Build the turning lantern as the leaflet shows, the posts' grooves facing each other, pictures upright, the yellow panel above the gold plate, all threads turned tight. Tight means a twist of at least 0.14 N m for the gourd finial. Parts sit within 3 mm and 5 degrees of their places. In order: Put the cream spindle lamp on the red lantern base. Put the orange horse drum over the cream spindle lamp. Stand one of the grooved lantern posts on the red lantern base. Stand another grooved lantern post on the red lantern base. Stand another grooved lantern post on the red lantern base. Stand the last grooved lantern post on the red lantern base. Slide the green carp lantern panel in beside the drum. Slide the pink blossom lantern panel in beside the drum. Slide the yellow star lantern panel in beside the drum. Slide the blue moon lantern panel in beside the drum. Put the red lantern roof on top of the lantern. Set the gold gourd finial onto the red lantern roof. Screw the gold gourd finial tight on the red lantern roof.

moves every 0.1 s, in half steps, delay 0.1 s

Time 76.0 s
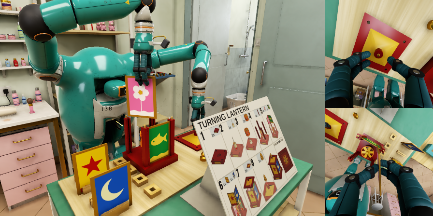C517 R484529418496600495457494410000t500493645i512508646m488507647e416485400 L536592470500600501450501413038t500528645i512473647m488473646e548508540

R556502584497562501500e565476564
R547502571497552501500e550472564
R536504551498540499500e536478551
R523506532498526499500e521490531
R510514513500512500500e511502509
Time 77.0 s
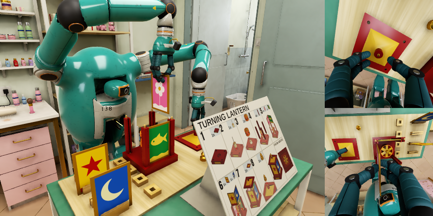C517 R495531436493600495423492437000t500493645i512508646m488507647e429479415 L536592470500600501450501413038t500528645i512473647m488473646e548508540

R503504497502500501500
R504508495502498501500
R504508495503498499500
R504508495503498499500
R502510495502498501500
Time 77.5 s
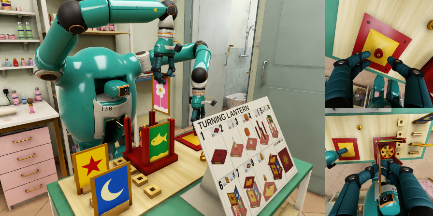C517 R496532435494600497423493436000t500493645i512508646m488507647e429481414 L536592470500600501450501413038t500528645i512473647m488473646e548508540

R502512496502498501500
R501510498
R501510498
R500510500
R500510500
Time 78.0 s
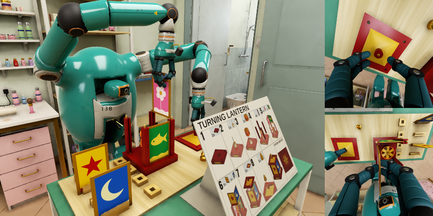C517 R497535434493600497424493435000t500493645i512508646m488507647e430482413 L536592470500600501450501413038t500528645i512473647m488473646e548508540

R500510500
R500510500
R500506500
hold
hold
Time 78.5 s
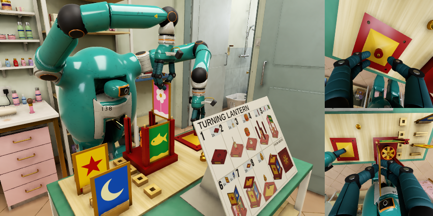C517 R497537434493600497424493435000t500493645i512508646m488507647e430483413 L536592470500600501450501413038t500528645i512473647m488473646e548508540

R500506500
R500514500t500519490
R500532500
R500550500
R500562500
R500568500
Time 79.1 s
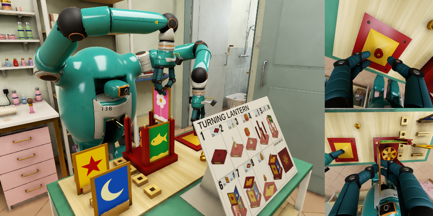C517 R497546434493600497424493435000t500493645i512508646m488507647e431488410 L536592470500600501450501413038t500528645i512473647m488473646e548508540

R500572500e507528490
R500572500e508528493
R500568500e508530493
R500566500e508530493
R500556500
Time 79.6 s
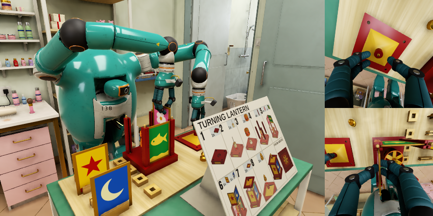C517 R497565434493600497424493435000t500493645i512508646m488507647e433496408 L536592470500600501450501413038t500528645i512473647m488473646e548507540

R500542500
R500524500
R500512500m500481490
hold
hold
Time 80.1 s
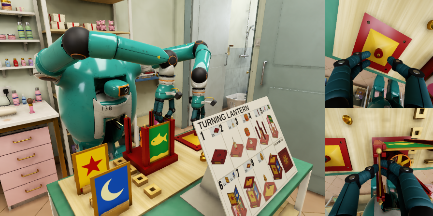C517 R497572434493600497424493435000t500493645i512508646m488507647e433499407 L536592470500600501450501413038t500528645i512473647m488473646e548507540

Rt500514493i500488495m500485493
Rt500505498i500496498m500495498
Rt500499500i500501500m500501500
R499502497t500498500i500502500m500502500
Rt500497500i500503500m500503500
R500500500t500496500i500504500m500504500
Rt500492500i500507500m500507500
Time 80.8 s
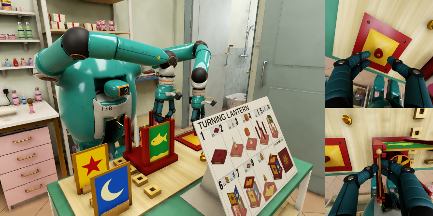C517 R497573434493600497424493435004t500489645i512511646m488510647e433499407 L536592470500600501450501413038t500528645i512473647m488473646e548507540

Ri500505500
hold
hold
R500490500
R499476497t500498500i500502500m500502499
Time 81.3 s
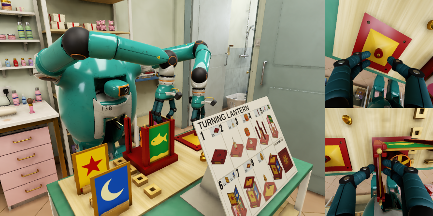C517 R497572434493600497424493435017t500483646i512516646m488516647e433499407 L536592470500600501450501413038t500528645i512473647m488473646e548507540

R490450489500492500500
R476430480500480500500m500502500
R452428461501460498500
R431440443503444499500e419470451
R419462431503434499500
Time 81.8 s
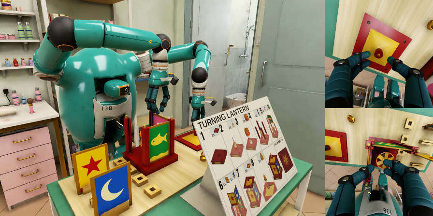C517 R487556426495600496445495417020t500481646i512518646m488518647e421491400 L536592470500600501450501413038t500528645i512473647m488473646e548507540

R416482427503432499500
R415494427503430499500
R414498428502428501500
R414504428502428501500e397516465
R415514427502430501500e398518474
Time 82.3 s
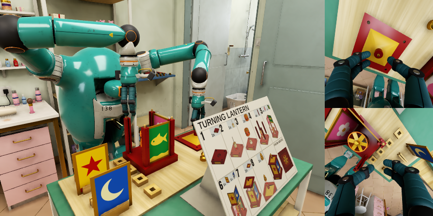C517 R464554407499600497507497400020t500481646i512518646m488518647e393494387 L536592470500600501450501413038t500528645i512473647m488473646e548508540

R416534427504432502500
R419552431504434502500
R433562444502444501500
R451554458502456501500
R470536474501472503500
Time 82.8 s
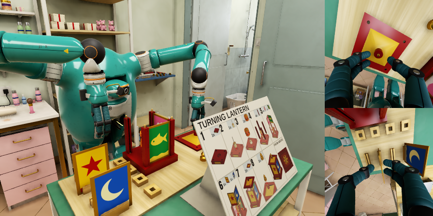C517 R444566390500600500558500419020t500481646i512518646m488518647e370503383 L536592470500600501450501413038t500528645i512473647m488473646e548507540

R486518487499486502500
R495506496
hold
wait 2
R501504498
R501512498
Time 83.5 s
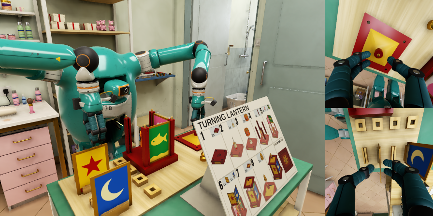C517 R442569389499600500563501422020t500481646i512518646m488518647e369504383 L536592470500600501450501413038t500528645i512473647m488473646e548507540

R501526498
R501538498t500504500i500496500m500495500
R501540498t500505500m500494500
R503534499t500505500i500496500e503508497
R500524500t500505500i500496500m500494500
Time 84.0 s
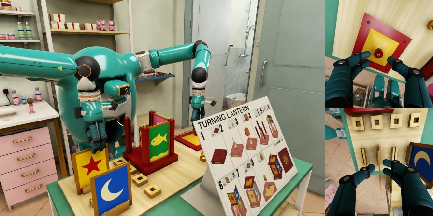C517 R442577388499600500563501422014t500484646i512515646m488515647e370508382 L536592470500600501450501413038t500528645i512473647m488473646e548507540

R500510500t500505500i500496500m500494500
R500504500t500505500i500496500m500494500
Rt500505500i500495500m500494500
Rt500505500i500495500m500495499
Rt500500499i500495500m500499499
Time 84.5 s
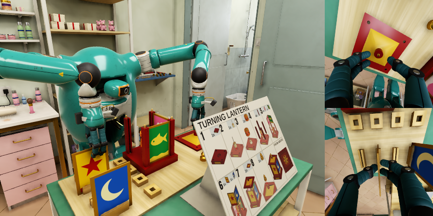C517 R442579388499600500563501422002t500490646i512509646m488508648e370508382 L536592470500600501450501413038t500528645i512473647m488473646e548507540

Rt500499499i500495500
Rt500509496i500495498m500492497
Rt500518492i500491495m500486494
R500492500t500524488i500487492m500482492
R499482502i500486492
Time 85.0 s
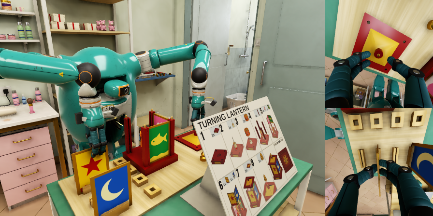C517 R442579388499600500563501422000t500492645i512507646m488507647e370508382 L536592470500600501450501413038t500528645i512473647m488473646e548507540

R501456503t500520489
R504430506m500482491
R513408521
R525398542500502500500
R539394566498500499500e544446513
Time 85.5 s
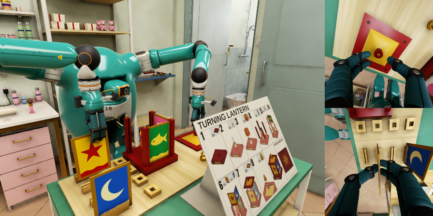C517 R444562391499600500563500422000t500493645i512507646m488507647e372500384 L536592470500600501450501413038t500528645i512473647m488473646e548507540

R549396581496500498500e560442518
R554398590e573442524
R555404593499500497500e573446528
R553426592499500497500e575450534
R553444592
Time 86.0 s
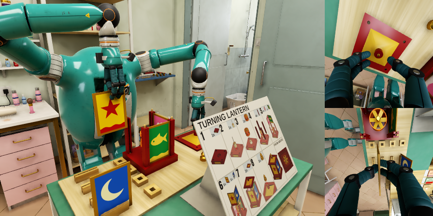C517 R458535414501600497563497422000t500493645i512507646m488507647e390485391 L536592470500600501450501413038t500528645i512473647m488473646e548507540

R554468590498500499500
R553484587497500497500
R545496575497500497500
R536500562
R523502541
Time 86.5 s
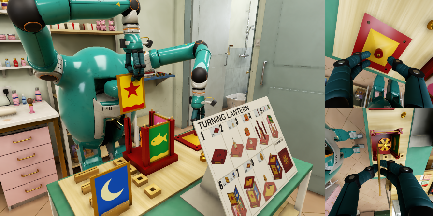C517 R472529436503600494563494422000t500493645i512507646m488507647e409479400 L536592470500600501450501413038t500528645i512473647m488473646e548507540

R514504524
R505508509
R502512501
hold
Rm500481491
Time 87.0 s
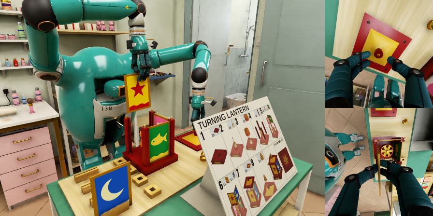C517 R475530441503600494563494422000t500493645i512507646m488507647e412479401 L536592470500600501450501413038t500528645i512473647m488473646e548507540

hold
hold
R500502500500498500500
R504506502499498502500
R505508504498498504500
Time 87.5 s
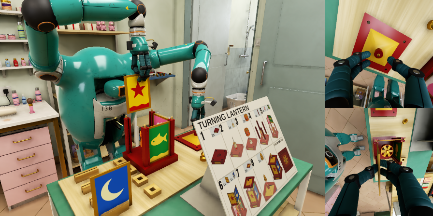C517 R475531441503600494563494423000t500492645i512507646m488506647e412479402 L536592470500600501450501413038t500528645i512473647m488473646e548507540

R505510504498498504500
R505510504499498502500
R504510502499498502500
R502510501
R502512501
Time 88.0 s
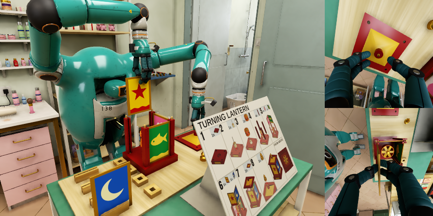C517 R476533442500600493565495424000t500492645i512507646m488506647e415480402 L536592470500600501450501413038t500528645i512473647m488473646e548507540

R502512501
R500510500
R500510500
R500512500t500519490m500481490
Re500494504
